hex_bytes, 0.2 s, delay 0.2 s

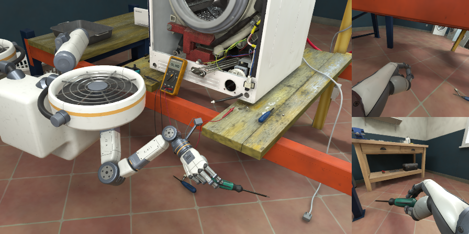R 144 734 786, 70 68 -22, 4 -34 -94, 19, tips 14 30 124, 24 63 125, 5 66 125, -10 43 56, -22 42 51. L -364 982 1414, 71 69 -8, -20 8 -98, 0, tips 33 -78 94, 28 -110 122, 6 -40 64, -10 -38 59, -22 -38 55. Camera 1238, 1 53 85, 100 -1 0

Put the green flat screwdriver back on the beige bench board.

A1185774C89589C891F3E800800800800800800800800800800800800800800800800800800800800800FFF800800800800800800800800800800800800800800800
